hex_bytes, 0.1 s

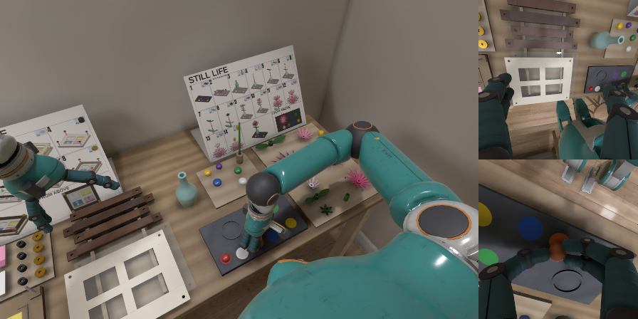R 44 720 350, -1 100 1, -56 0 -83, 15, tips 0 -19 129, 12 13 131, -12 14 131. L -330 484 313, 20 97 14, 85 -24 46, 126, tips 0 75 145, 12 -74 147, -12 -74 147. Base. Camera 750, -1 75 66, 100 1 0

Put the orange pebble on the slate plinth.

80380083D800800800FF0800800800800800800800800800800800800800800800000800800800800800800800800800800800800
